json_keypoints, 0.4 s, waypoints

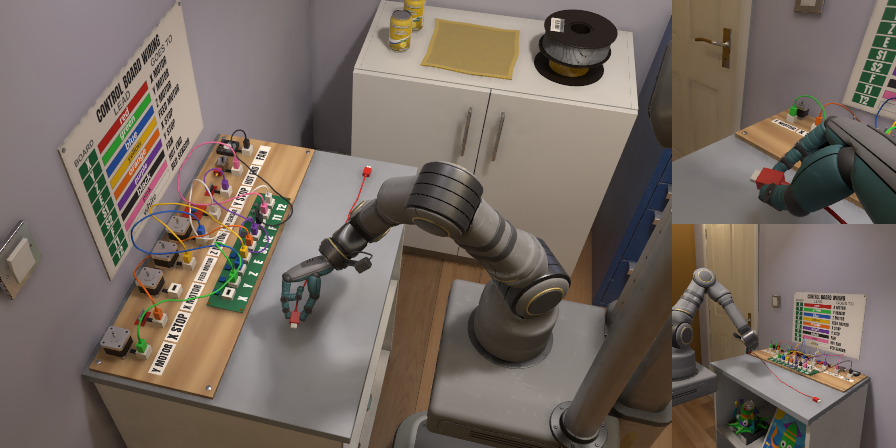R 442 59 938, 2 62 -78, 96 20 19, 6, tips 13 26 105, 13 51 106, 5 37 55. Base. Camera 193 735 1960, 17 -65 -74, -97 -25 0
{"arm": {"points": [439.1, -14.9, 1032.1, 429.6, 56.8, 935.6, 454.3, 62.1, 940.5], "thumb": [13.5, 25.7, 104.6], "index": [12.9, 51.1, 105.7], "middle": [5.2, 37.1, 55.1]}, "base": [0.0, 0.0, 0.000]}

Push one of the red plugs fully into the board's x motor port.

{"arm": {"points": [456.5, 3.7, 1101.6, 463.7, 45.3, 988.9, 479.0, 56.2, 995.6], "thumb": [14.2, 32.4, 102.7], "index": [13.5, 45.0, 104.0], "middle": [5.1, 36.9, 55.4]}, "base": [0.0, 0.1, 0.000]}
